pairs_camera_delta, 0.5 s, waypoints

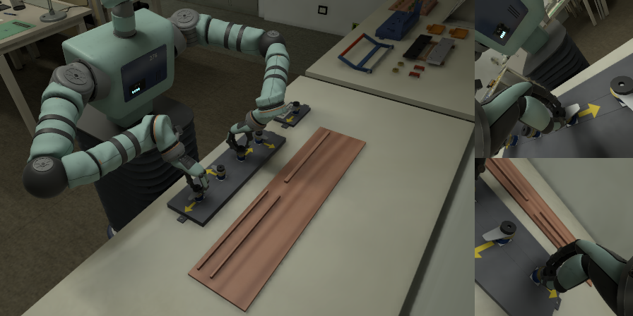R -113 82 1055, 4 75 66, 85 32 -42, 19, tips 13 22 104, 20 53 105, 5 54 105. L 11 -34 1181, 4 77 64, 96 15 -23, 18, tips 13 -24 104, 20 -55 105, 5 -54 105. Base. Camera 795, -5 -76 -65

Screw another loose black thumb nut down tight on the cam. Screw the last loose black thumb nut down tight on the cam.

R: position x=+0 y=+0 z=+1 rotation rx=-0.1 ry=+12.8 rz=+10.5 grip=+6 thumb thumb_x=-1 thumb_y=-3 thumb_z=+0 index index_x=+0 index_y=+4 index_z=+1 middle middle_x=+0 middle_y=+4 middle_z=+1 | L: position x=+0 y=+1 z=+1 rotation rx=+0.9 ry=+13.1 rz=+10.6 grip=+6 thumb thumb_x=+0 thumb_y=+3 thumb_z=+0 index index_x=+0 index_y=-4 index_z=+0 middle middle_x=+0 middle_y=-4 middle_z=+0 | base forward=+1 left=-1 turn_left=+0.0
